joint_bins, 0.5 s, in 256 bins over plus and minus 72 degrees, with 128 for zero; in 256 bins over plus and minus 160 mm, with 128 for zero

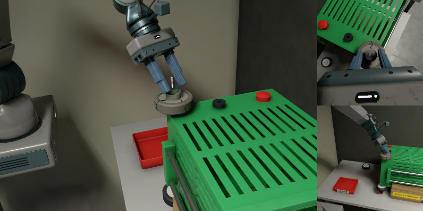R joints 40 10 13 111 -38 35 -120, 490 -316 405, 27 -50 -82, -88 -48 1, 41. Torso joints 516. Base. Camera 307 -927 691, 20 86 -47, 96 -27 -7

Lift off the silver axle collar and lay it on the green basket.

128 128 128 128 128 128 128 1 128 128 128 128
